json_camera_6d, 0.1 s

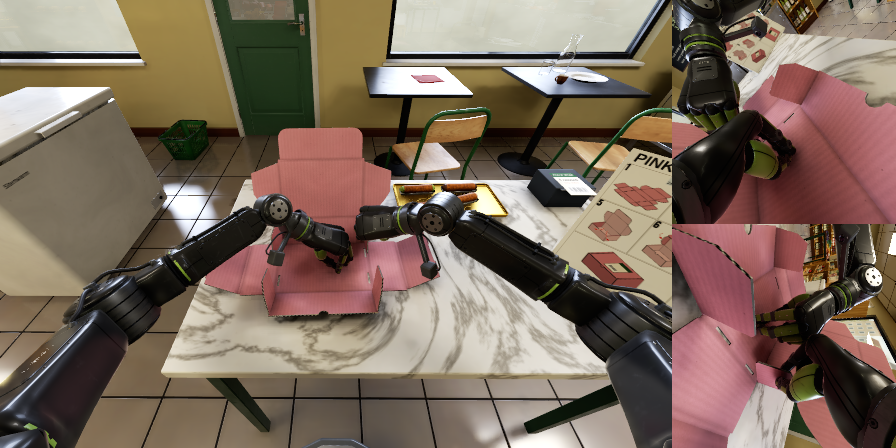R 78 26 671, -4 13 99, -100 3 -4, 0, tips 14 40 123, 17 52 126, 7 45 63, -10 42 57, -22 41 51. L 4 105 661, 16 66 74, -99 7 15, 0, tips 13 -42 122, 24 -47 125, 6 -51 125, -10 -42 61, -21 -40 55. Base. Camera 548, 0 -73 -69
{"right": {"position": [0.078, 0.026, 0.671], "rotation": [0.036, 0.990, -0.134, -0.999, 0.031, -0.043], "gripper": 0.000, "thumb": [0.014, 0.040, 0.123], "index": [0.017, 0.052, 0.126], "middle": [0.007, 0.045, 0.063], "ring": [-0.010, 0.042, 0.057], "little": [-0.022, 0.041, 0.051]}, "left": {"position": [0.004, 0.105, 0.661], "rotation": [-0.052, 0.749, -0.660, -0.986, 0.065, 0.152], "gripper": 0.000, "thumb": [0.013, -0.042, 0.122], "index": [0.024, -0.047, 0.125], "middle": [0.006, -0.051, 0.125], "ring": [-0.010, -0.042, 0.061], "little": [-0.021, -0.040, 0.055]}, "base": [0.000, 0.000, 0.000]}

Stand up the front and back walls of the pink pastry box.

{"right": {"position": [0.078, 0.045, 0.672], "rotation": [0.037, 0.992, -0.118, -0.999, 0.033, -0.043], "gripper": 0.000, "thumb": [0.019, 0.067, 0.110], "index": [0.022, 0.022, 0.110], "middle": [0.007, 0.045, 0.064], "ring": [-0.011, 0.042, 0.056], "little": [-0.021, 0.041, 0.051]}, "left": {"position": [0.003, 0.114, 0.668], "rotation": [-0.055, 0.747, -0.663, -0.988, 0.055, 0.144], "gripper": 0.000, "thumb": [0.017, -0.065, 0.112], "index": [0.021, -0.039, 0.120], "middle": [0.005, -0.038, 0.118], "ring": [-0.010, -0.042, 0.059], "little": [-0.021, -0.041, 0.053]}, "base": [0.000, 0.000, 0.000]}
